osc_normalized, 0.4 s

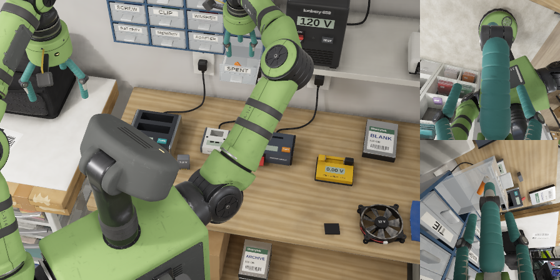R 446 -546 464, 10 -10 -99, -81 57 -14, 54. L 348 -38 680, 0 0 -100, 0 -100 0, 102. Camera -547 178 1529, 55 -34 -76, -55 -83 -2

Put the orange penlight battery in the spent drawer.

[-0.239, 0.242, 0.183, -0.005, 0.005, 0.001, -0.33, 0.000, 0.000, 0.000, 0.000, 0.000, 0.000, -1.00]
